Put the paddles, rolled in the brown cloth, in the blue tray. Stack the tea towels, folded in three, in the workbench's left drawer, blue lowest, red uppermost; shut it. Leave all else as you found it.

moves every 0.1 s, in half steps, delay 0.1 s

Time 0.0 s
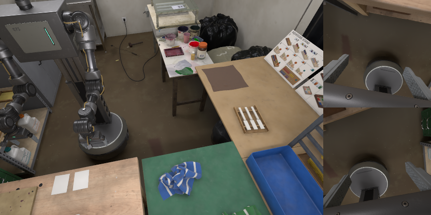C551 R277741382500600500401500488110e262697457 L391738373500600500401500488110e387687450

hold
E509499
E532497
E565494
E598490
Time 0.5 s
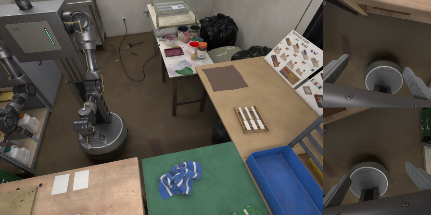C551 R277741382500600500401500488110e262697457 L391738373500600500401500488110e387687450

E622488
E634487
E631487
E614489
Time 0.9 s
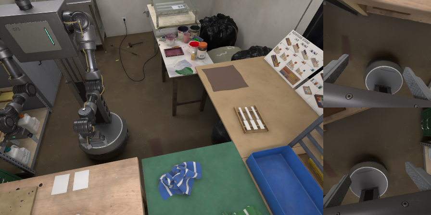C551 R277741382500600500401500488110e262697457 L391738373500600500401500488110e387687450

E584492
hold
hold
hold
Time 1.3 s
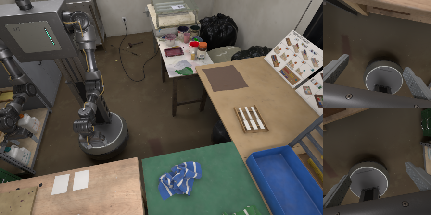C551 R277741382500600500401500488110e262697457 L391738373500600500401500488110e387687450

hold
hold
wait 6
Le500496492
hold
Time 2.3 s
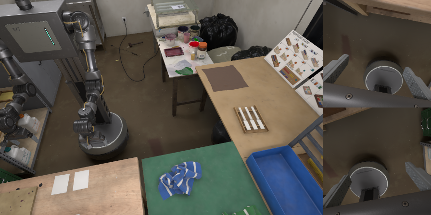C551 R277741382500600500401500488110e262697457 L391738373500600500401500488110e387687450

Le501492489
hold
Re511498501
Re519498500
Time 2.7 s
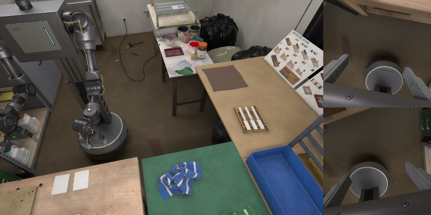C551 R277741382500600500401500488110e263697457 L391738373500600500401500488110e387686449

Re520498498
Re520498496
R500496500 L501496504
R496476507e525496501 L503476524
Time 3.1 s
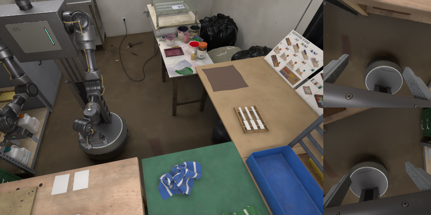C551 R277741382500600500401500488110e266697457 L391738373500600500401500488110e387686449

R493468512e530496503 L504458547
R497480509 L504466541
L504488520
hold
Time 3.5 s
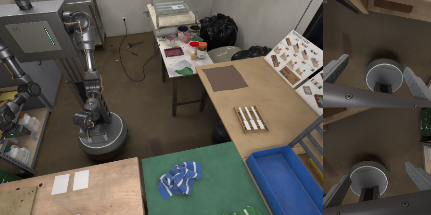C551 R276736384500600500401500488110e271696457 L392732380500600499401500488110e382690454

L499502498
R499500498
hold
R499498502
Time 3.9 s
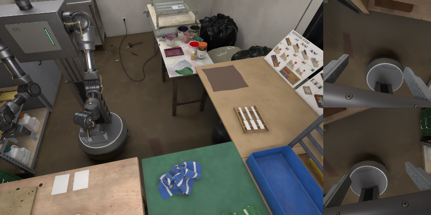C551 R276736383500600500401500488110e271696457 L392732380500600500401500488110e382690454

R499498502 L498498501
hold
hold
hold
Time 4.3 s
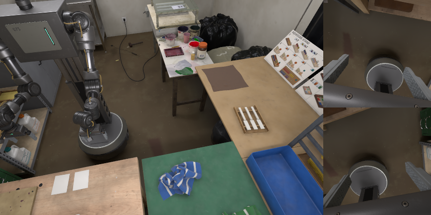C551 R276736384500600500401500488110e271696457 L392732380500600500401500488110e382690454

hold
B500500502
B500500507
B500500516
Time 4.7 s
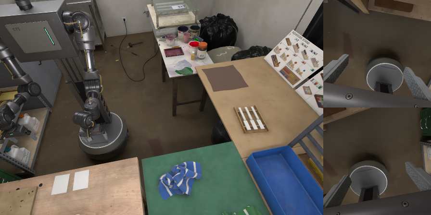C551 R276736384500600500401500488110e271696457 L392732380500600500401500488110e382689454

B500500526
L502500501 B500500534
R504498501 L503500503 B500500541
B500500549
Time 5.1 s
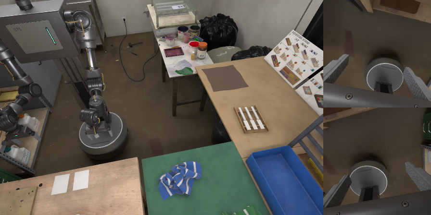C551 R287736380500600500402500479110e277696453 L403732387500600500402500479110e388690461

B500500556
L502500500 B500500563
L502500502 B500500569
R502500500 B500500572
